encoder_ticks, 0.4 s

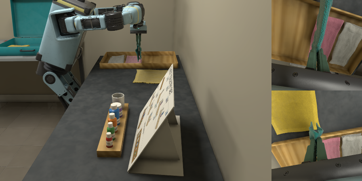R joints 121 33 -91 101 -83 92 -20, 492 -137 205, -1 0 -100, -100 5 1, 4. L joints 112 20 -80 93 89 -99 -20, 498 54 205, 0 -1 -100, -100 5 0, 4. Torso joints 432. Base. Camera 424 -1896 624, 2 92 -40, 100 -3 -2
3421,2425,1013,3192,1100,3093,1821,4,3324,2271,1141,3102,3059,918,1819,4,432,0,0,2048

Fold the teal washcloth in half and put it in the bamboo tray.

3420,2411,1013,3173,1094,3091,1817,1,3324,2277,1141,3091,3052,919,1802,3,432,0,0,2048
